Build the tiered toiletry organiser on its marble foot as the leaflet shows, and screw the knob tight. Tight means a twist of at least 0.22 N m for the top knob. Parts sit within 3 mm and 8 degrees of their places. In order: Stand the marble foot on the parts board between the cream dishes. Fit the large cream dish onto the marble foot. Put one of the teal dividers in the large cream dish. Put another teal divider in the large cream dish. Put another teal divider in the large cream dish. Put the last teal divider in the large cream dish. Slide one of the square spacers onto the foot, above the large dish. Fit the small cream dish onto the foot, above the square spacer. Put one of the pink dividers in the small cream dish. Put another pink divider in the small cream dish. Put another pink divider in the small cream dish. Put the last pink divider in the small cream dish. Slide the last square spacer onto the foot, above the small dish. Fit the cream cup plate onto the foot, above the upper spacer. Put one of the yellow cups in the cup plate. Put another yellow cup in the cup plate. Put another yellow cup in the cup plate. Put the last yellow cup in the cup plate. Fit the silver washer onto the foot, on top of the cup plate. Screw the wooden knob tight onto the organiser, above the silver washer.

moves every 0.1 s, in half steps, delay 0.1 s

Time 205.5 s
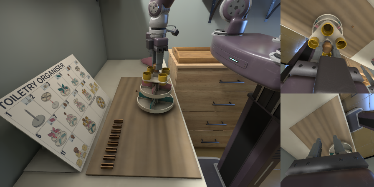C532 R521565459501600499594499465040e553446446 L518560399500600500491500600032e555453368

L502500499501608502500
L502500499503608501500
L502500499502608499500
L503500498500608500500
L503500498500610500500
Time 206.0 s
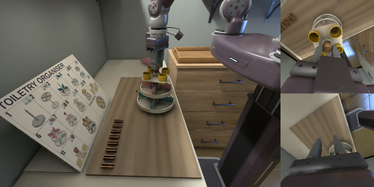C532 R522565459501600499594499465040e553446446 L518560399500600500582500558032e555453368

L503500498500610500500
L503500498500608500500
L501500497500608500500
L501500497502610499500
L501500497500610500500
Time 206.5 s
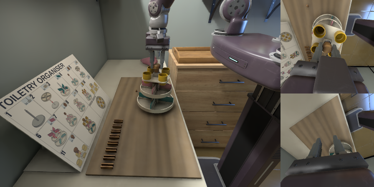C532 R522564459501600499594499465040e553446446 L518560399500600499591500458032e555453369

L501500497501608502500
L501500497501608502500
L501500497500608500500
L501500497501610502500
L501500497501610502500
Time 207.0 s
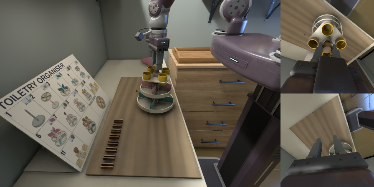C532 R522565459501600499594499465040e553446446 L518560399499600499509499400032e555453368

L501500497500584500500
L501500497500538500500
hold
hold
L501500497501500502513
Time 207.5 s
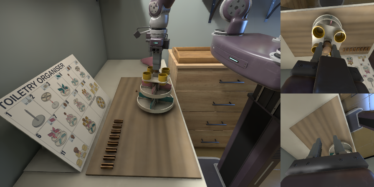C532 R522565459501600499594499465040e553446446 L518560399499600499471499404032e555453369

hold
hold
hold
L504498499500492500500
L503498498500454500500
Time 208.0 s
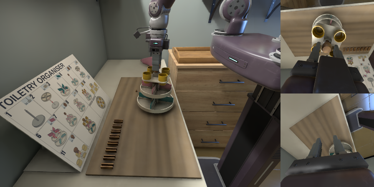C532 R521565459501600499594499465040e553446446 L518560399499600499473499404045e555453369

L502498499500412500500
L501498497499394498500
L502498496499392498500
L503498498500390500500
L503498498501390502500
